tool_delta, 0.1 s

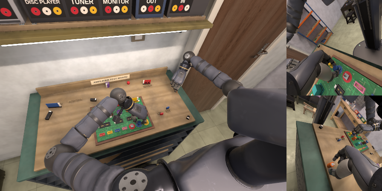R 307 688 620, 0 100 0, -47 0 -89, 16, tips 15 25 125, 15 68 125, 6 43 74, -10 40 66, -21 39 59. L 51 682 348, 5 100 2, -98 5 17, 6, tips 15 -33 124, 16 -63 125, 6 -45 63, -10 -42 56, -22 -42 51. Camera 739, 8 78 62, 99 -11 0

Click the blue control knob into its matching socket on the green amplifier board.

R501499504500500500501t500500500i500501500m500500500r500500500l499500500 L500500504500500500494t501490497i501510497m500500500r500500500l500500500
